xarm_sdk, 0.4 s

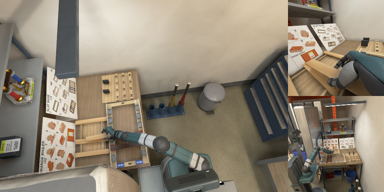R 406 665 90, -19 71 -67, 96 26 0, 20, tips 15 23 124, 16 71 125, 6 45 63. Base. Camera 14 342 1640, 40 -3 -91, -15 -99 -3
arm.set_servo_cartesian([405.8, 665.0, 90.4, -180.0, -47.7, 105.2])
arm.set_gripper_position(178)
arm.move_thumb(14.9, 22.9, 124.2)
arm.move_index(15.7, 71.5, 125.1)
arm.move_middle(6.2, 44.5, 63.1)
base.move(0.0, 0.0, 0.0)

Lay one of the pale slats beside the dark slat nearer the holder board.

arm.set_servo_cartesian([360.7, 575.7, 87.0, -178.8, -47.5, 103.4])
arm.set_gripper_position(44)
arm.move_thumb(17.2, 41.4, 119.9)
arm.move_index(17.1, 52.2, 120.0)
arm.move_middle(6.2, 44.0, 63.7)
